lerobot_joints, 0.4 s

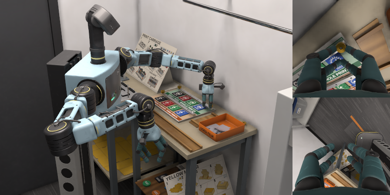R joints 89 88 -78 137 90 -91 -131, 364 -298 191, 17 0 -98, -98 0 -17, 30, tips 19 -23 131, 19 23 131, -19 23 131, -19 -23 131. L joints 50 65 -54 73 -105 84 -79, 490 485 29, 0 0 -100, 13 -99 0, 17, tips 19 16 130, 19 -17 131, -19 -5 127, -19 5 127. Torso joints 734. Base. Camera 636 -1456 1018, -22 87 -44, 97 24 -2
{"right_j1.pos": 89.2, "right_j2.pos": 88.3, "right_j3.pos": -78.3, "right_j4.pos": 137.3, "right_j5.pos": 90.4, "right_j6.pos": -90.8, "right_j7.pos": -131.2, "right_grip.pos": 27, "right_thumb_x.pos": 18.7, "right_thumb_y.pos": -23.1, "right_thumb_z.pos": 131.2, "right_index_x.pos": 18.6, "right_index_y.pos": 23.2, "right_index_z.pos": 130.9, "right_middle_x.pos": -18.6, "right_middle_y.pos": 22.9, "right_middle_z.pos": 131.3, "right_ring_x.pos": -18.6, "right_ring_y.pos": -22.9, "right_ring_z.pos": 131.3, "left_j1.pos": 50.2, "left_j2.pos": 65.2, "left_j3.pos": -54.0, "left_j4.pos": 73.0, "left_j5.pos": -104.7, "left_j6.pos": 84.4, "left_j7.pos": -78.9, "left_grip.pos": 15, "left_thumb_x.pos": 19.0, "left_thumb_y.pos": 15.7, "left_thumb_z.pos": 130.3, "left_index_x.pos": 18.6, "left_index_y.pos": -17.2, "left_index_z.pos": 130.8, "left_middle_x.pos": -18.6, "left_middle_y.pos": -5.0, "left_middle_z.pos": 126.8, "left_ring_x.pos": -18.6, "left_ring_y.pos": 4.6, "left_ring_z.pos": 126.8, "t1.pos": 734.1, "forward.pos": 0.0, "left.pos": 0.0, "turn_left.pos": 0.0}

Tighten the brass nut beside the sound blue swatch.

{"right_j1.pos": 89.2, "right_j2.pos": 88.0, "right_j3.pos": -78.4, "right_j4.pos": 137.0, "right_j5.pos": 90.3, "right_j6.pos": -90.8, "right_j7.pos": -131.3, "right_grip.pos": 27, "right_thumb_x.pos": 18.7, "right_thumb_y.pos": -23.0, "right_thumb_z.pos": 131.1, "right_index_x.pos": 18.6, "right_index_y.pos": 23.9, "right_index_z.pos": 131.5, "right_middle_x.pos": -18.6, "right_middle_y.pos": 22.9, "right_middle_z.pos": 131.2, "right_ring_x.pos": -18.6, "right_ring_y.pos": -23.5, "right_ring_z.pos": 130.6, "left_j1.pos": 50.3, "left_j2.pos": 64.7, "left_j3.pos": -53.9, "left_j4.pos": 72.6, "left_j5.pos": -105.0, "left_j6.pos": 84.5, "left_j7.pos": -76.2, "left_grip.pos": 0, "left_thumb_x.pos": 18.2, "left_thumb_y.pos": -12.3, "left_thumb_z.pos": 115.0, "left_index_x.pos": 18.6, "left_index_y.pos": 24.4, "left_index_z.pos": 102.0, "left_middle_x.pos": -18.6, "left_middle_y.pos": 23.7, "left_middle_z.pos": 104.8, "left_ring_x.pos": -18.6, "left_ring_y.pos": -24.0, "left_ring_z.pos": 104.9, "t1.pos": 734.1, "forward.pos": 0.0, "left.pos": 0.0, "turn_left.pos": 0.0}
